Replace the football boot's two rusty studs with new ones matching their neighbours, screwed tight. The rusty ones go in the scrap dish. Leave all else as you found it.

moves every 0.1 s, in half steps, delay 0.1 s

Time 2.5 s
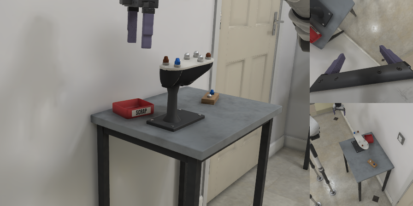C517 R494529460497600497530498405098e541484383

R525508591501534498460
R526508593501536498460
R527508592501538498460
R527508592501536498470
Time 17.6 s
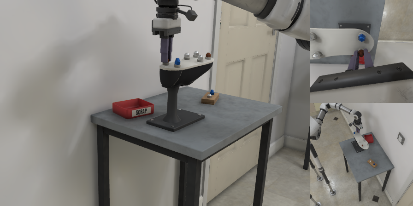C517 R513549526500600500468500405016e512487436

R500500500500388500500e498506499
R500500500500388500500
R501500498501388498500
R501500498500388500500e511474499
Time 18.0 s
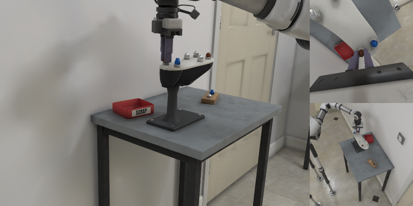C517 R513549527500600500548500412016e512485436

R501500498500396500500
R501500498500436500500
R501500498500478500500
hold
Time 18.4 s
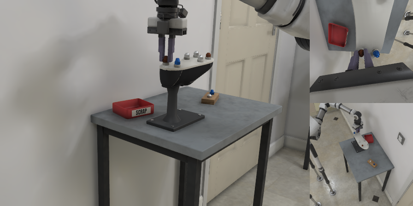C517 R512549527500600500592500461016e514480437

R501500498500500500500
hold
R501500498500502500510
R501500498500502500509
hold
R501500498500504500500
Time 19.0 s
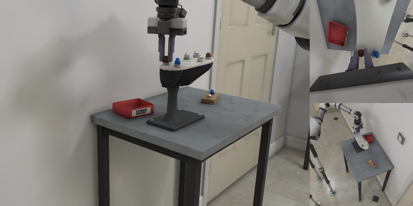C517 R512549527500600500594500465016e514480437

R501500498500510500500
R500502500500528500500
R499502502500548500500
R499500502500576500500
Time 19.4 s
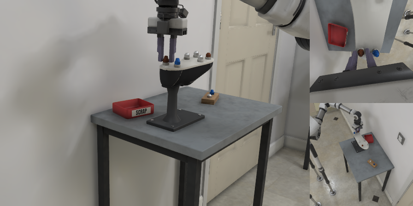C517 R513549526500600500590500456025e514481436

R500498500500598500500
R500500500500608500500
R500500500500612500500
R500500500499612502500
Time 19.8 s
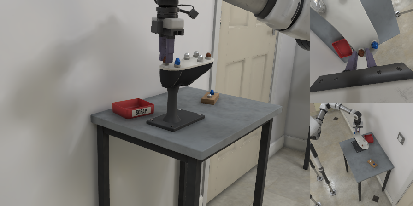C517 R513549526500600500543500410025e512486436

R500500500499612502500
R500500500500612500500
R500500500500610500500
R500500500500610500500
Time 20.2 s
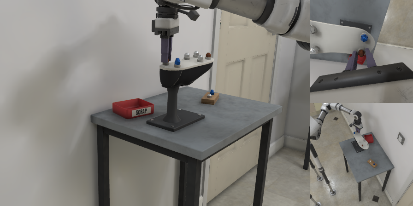C517 R513549526500600500461500408025e510492436

R500500500502612501500e493530502
R500500500500612500500
R500500500499610502500
R500500500499610502500
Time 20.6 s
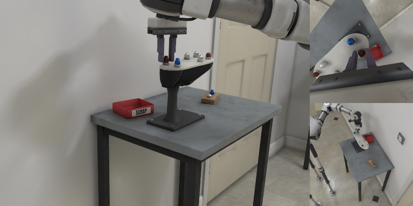C517 R513549526500600500406500467025e509498436

R500500500500612500500
R498500499500612500500
R498500499500610500500
R500500500500610500500
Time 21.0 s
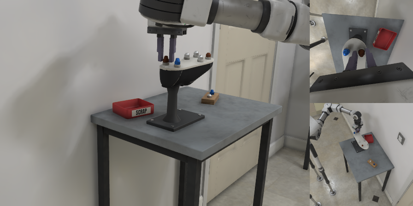C517 R512549526500600500412500548025e508502437

R502500501499612502500
R502500501499612502500
R500500500500610500500e502488501
R500500500500610500500
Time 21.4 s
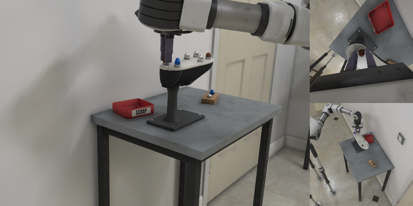C517 R513549526500600500476500597025e507505437

R500498500499612502500
R500500500499612502500
R499500502500604500500
R500500500500564500500
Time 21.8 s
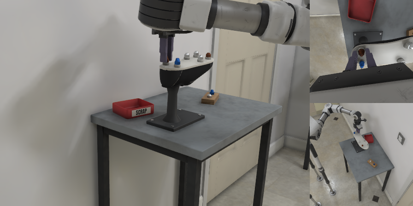C517 R513549526500600500556500583025e507505437

R500500500500522500500
hold
R500500500500500500500
R500500500500500500484
hold
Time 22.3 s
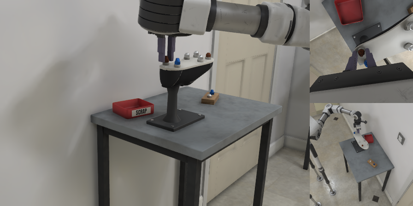C517 R513549526500600500577500563025e507507438

R500500500500498500500
R500500500500496500500
R500500500500492500500
R500500500500474500500
R500500500500452500500
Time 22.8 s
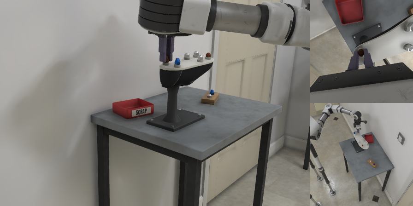C517 R513549526500600500575500566016e507506438

R500502500500424500500
R500502500500402500500
R500502500501392498500
R500502500501388498500
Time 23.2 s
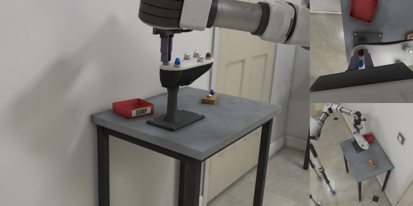C517 R513549526500600500531500595016e508504437

R500502500501388498500
R500502500501390498500
R500502500501390498500e503486497
R501502498501388498500
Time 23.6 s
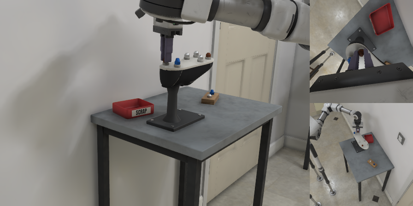C517 R513549526500600500451500587016e508499437

R501502498501388498500
R501502498501388498500
R501502498500388500500
R501502498500388500500e505480497
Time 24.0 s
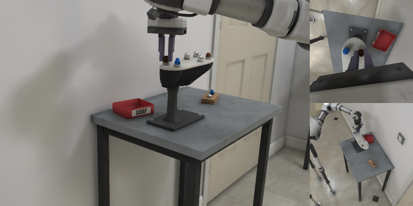C517 R513549527500600500405500532016e509494436

R501502498501390498500
R501502498501390498500
R501504498500388500500
R501504498500388500500
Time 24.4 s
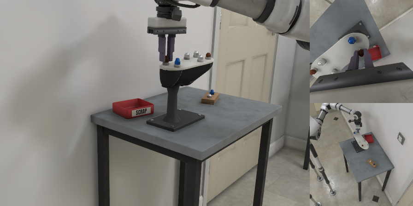C517 R512549527500600500418500443016e511489436

R501504498501390498500e502494499
R501504498501390498500e498508499
R501504498501388498500
R501504498501388498500e498506501
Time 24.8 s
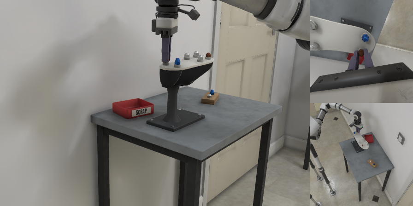C517 R512549526500600500488500401016e512486436

R501504498499388498500e496510501
R501504498499390498500
R501504498500390500500
R501504498500396500500e510474501
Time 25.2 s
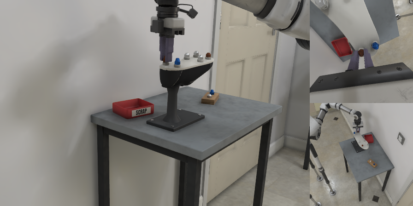C517 R512549526500600500565500424016e512485436

R501504498501434498500
hold
hold
hold
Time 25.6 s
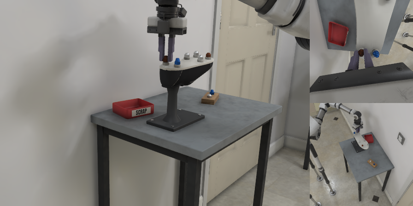C517 R512549526500600500594500465016e514481436

R500500500500500500500
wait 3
R501502498500502500510
R501504498500502500509
R502504499500504500500
R501504498500510500500
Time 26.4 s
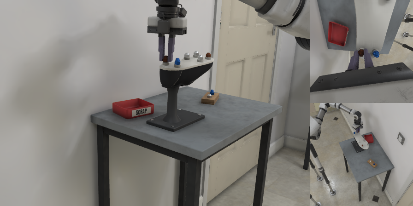C517 R512549526500600500594500465018e514481436

R500500500500526500500
R500498500500546500500
R500500500500576500500
R500500500500600500500
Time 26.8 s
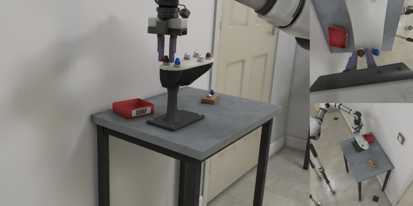C517 R513549526500600500585500447025e513483436

R499500502500608500500
R499500502500610500500
R500500500499612502500
R500500500499612502500
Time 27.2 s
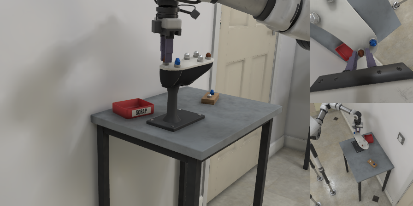C517 R513549526500600500523500403025e511489436

R500500500500612500500
R500500500500610500500e492534500
R500500500500610500500
R500500500500612500500
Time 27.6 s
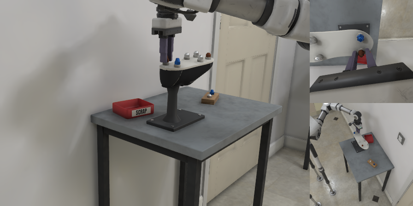C517 R513549526500600500443500418025e509495436

R500500500502612501500
R500500500501610502500
R498500499499610502500
R500500500500612500500
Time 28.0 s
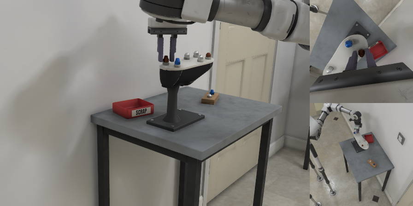C517 R513549526500600500401500487025e508500436

R500500500500612500500
R500500500499610502500
R500500500499610502500
R500500500499612502500
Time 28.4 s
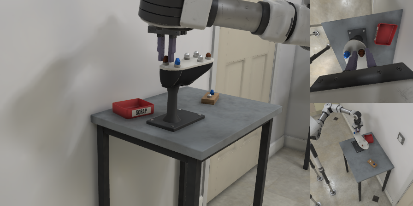C517 R513549526500600500424500565025e508504437

R500500500500612500500e501494498
R500500500498612499500e502484501
R500500500499610502500
R500500500499610502500
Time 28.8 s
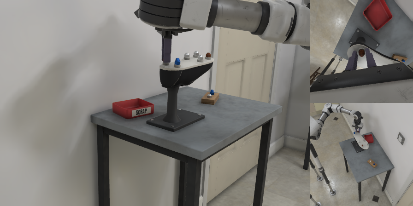C517 R513549526500600500497500600025e508503437

R500500500500612500500
R500500500500604500500e499504502
R500502500500564500500
R500500500499524502500
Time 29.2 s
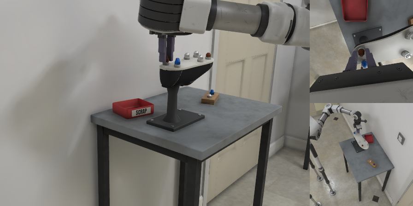C517 R513549526500600500570500571025e507506437

hold
hold
hold
hold
hold
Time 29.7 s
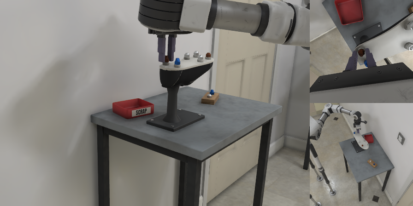C517 R513549526500600500578500563025e507505437

R498502501
hold
R500500500
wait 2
R500500500500498500484
hold
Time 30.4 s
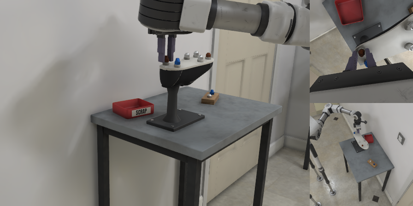C517 R512549526500600500578500563025e507505437

R500500500500496500500
R500500500501492498500
R500500500501474498500
R500500500500452500500
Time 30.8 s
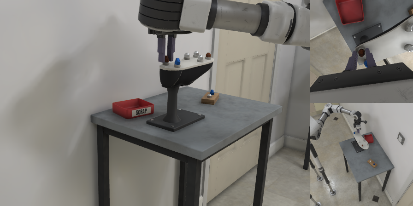C517 R512549526500600500575500566025e507505437

R500500500500424500500
R500500500500402500500
R500500500500392500500
R500500500501390498500
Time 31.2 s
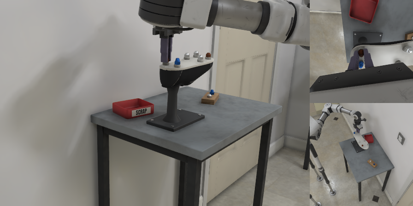C517 R513549526500600500531500595016e508503437

R500500500501388498500
R500500500500388500500
R500500500501388498500
R500500500501390498500
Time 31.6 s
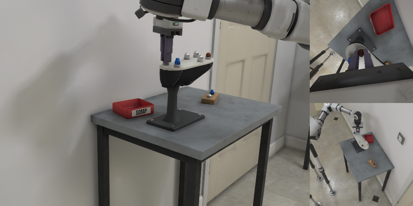C517 R512549526500600500451500587016e509498437

R500500500500390500500
R500500500500388500500
R500500500501388498500
R500500500500388500500
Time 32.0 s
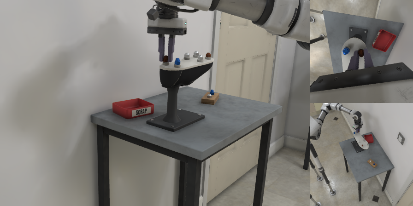C517 R512549526500600500402500522016e510492436

R500500500500390500500
R500500500500390500500
R500500500500388500500e502492499
R500500500500388500500e498506499
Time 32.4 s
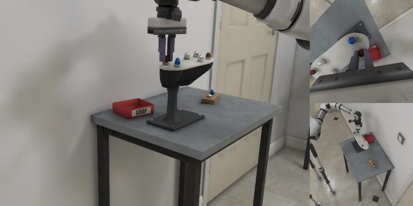C517 R512549526500600500418500443016e512485436

R500500500501390498500
R500500500501390498500e498504499
R500500500500388500500e498506499
R500500500500388500500e501498498
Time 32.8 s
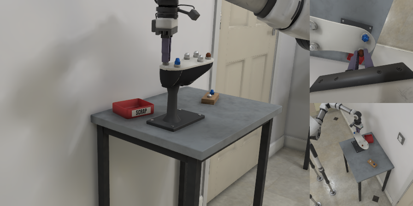C517 R512549526500600500487500401016e512486436

R500500500501388498500e499506498
R500500500501388498500e501500498
R501500498500390500500
R501500498500396500500
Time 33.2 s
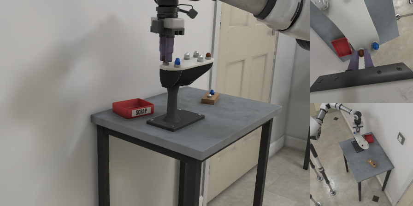C517 R512549527500600500566500424016e512486436

R501496498500434500500
R501494498
hold
R501494498500500500500
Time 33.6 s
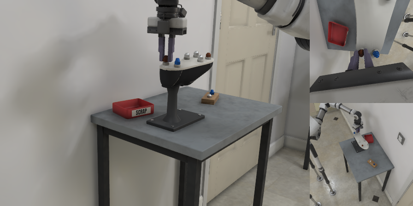C517 R512549527500600500594500465016e514481437

hold
hold
R500500500500500500500
hold
hold
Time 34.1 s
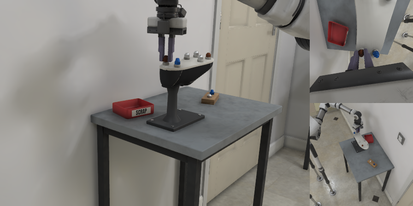C517 R512549527500600500594500466016e514481437

hold
R501496498500502500510
R501494498500504500509
R501494498500504500500
R501494498502508501500
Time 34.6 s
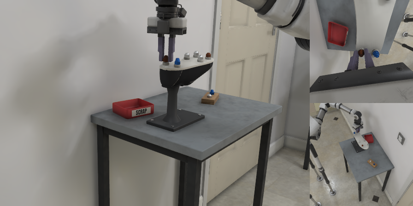C517 R512549526500600500593500464025e514481437

R500500500500526500500
R499502502500548500500
R499502502500576500500
R500500500500600500500
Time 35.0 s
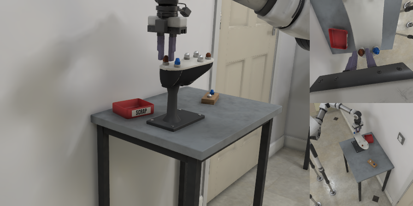C517 R512548526500600500585500447025e513483436

R500500500499610502500
R500500500501610502500
R500500500500610500500
R500500500500612500500
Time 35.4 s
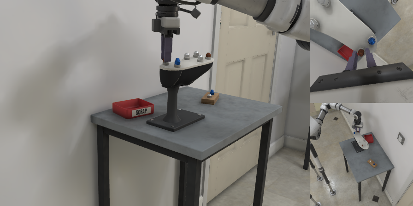C517 R512548526500600500513500401025e511489436

R500502500500612500500
R500500500499610502500e492532500
R500500500499610502500
R500502500500612500500
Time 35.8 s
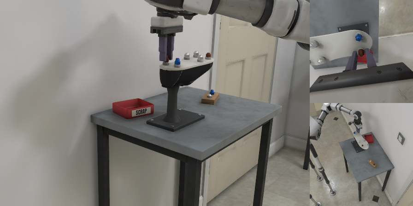C517 R513549526500600500435500424025e509495436

R500500500500612500500
R498500499500610500500
R500500500500610500500
R500500500499612502500
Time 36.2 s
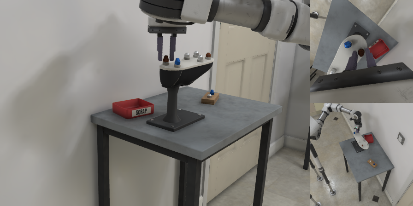C517 R512549526500600500400500497025e508500437

R500500500499612502500
R500500500500610500500
R500502500500610500500
R500502500500612500500e501496498
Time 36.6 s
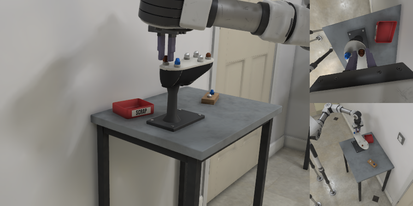C517 R512549526500600500431500572025e508504437

R500500500499612502500e502486501
R500498500499610502500
R500500500500612500500
R499502502500612500500
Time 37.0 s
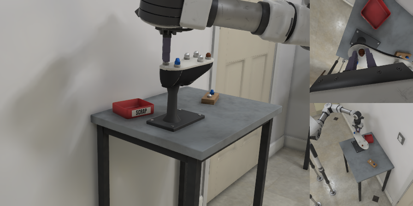C517 R513549526500600500507500600025e508504437

R500502500499610502500e502484499
R500500500499602502500
R500498500500566500500
hold
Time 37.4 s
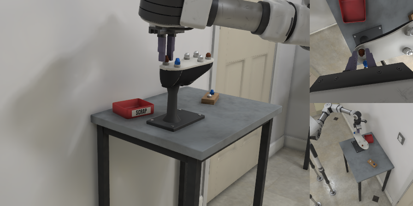C517 R512549526500600500574500567025e508503437

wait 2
R500500500500500500484
R500500500500498500500
R500500500500496500500
R500500500500492500500
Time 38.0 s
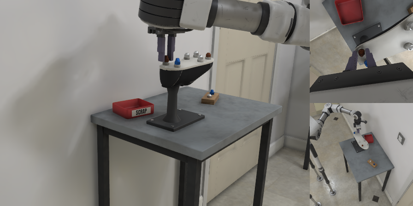C517 R512549526500600500577500564025e508504437

R500500500500474500500
R500500500500452500500
R500500500500424500500
R501500498500402500500
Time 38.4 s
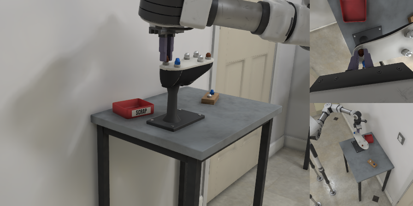C517 R513549527500600500567500574016e508503437

R501500498501392498500
R500500500501388498500
R500502500501388498500
R500502500501388498500
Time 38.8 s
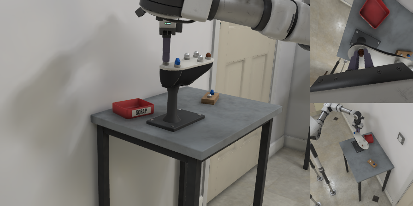C517 R512549526500600500490500600016e509498437

R500502500501388498500
R500502500501390498500
R500502500501390498500
R500502500501388498500
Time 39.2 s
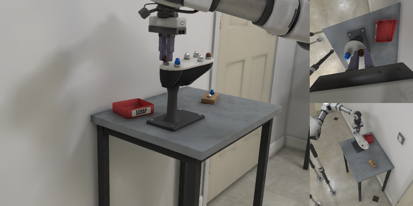C517 R512549526500600500420500560016e510493436

R501502498500388500500
R501502498500390500500
R500502500500390500500e504490501
R500502500501388498500e499502502
